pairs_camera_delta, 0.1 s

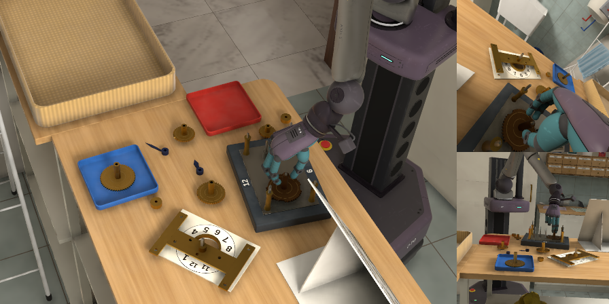R 127 52 1694, -5 67 74, -96 17 -21, 24, tips 15 27 124, 24 67 125, 7 66 125, -10 41 66, -21 39 60. Camera 1363, 4 -67 -74

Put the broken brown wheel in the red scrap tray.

position x=+0 y=+0 z=+1 grip=-2 thumb thumb_x=+0 thumb_y=+3 thumb_z=+0 index index_x=+0 index_y=-2 index_z=+0 middle middle_x=+0 middle_y=-2 middle_z=+0 little little_x=+0 little_y=+0 little_z=+0
